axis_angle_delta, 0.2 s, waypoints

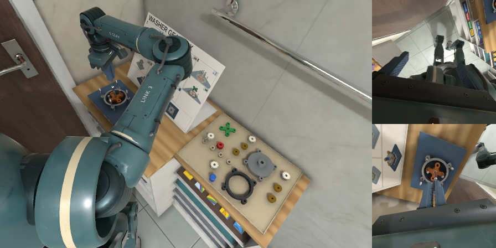R 523 -113 147, -1 0 -100, -96 28 1, 6. L 241 243 453, 0 0 -100, 0 -100 0, 110. Base. Camera -56 -344 679, 57 -7 -82, -2 -100 8

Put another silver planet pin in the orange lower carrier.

right position: 1.4 2.0 -2.1; rotation: -0.02 -0.19 -0.98 2.5; gripper: 0.0
left position: 0.0 0.0 0.0
base: 0.0 0.0 0.0
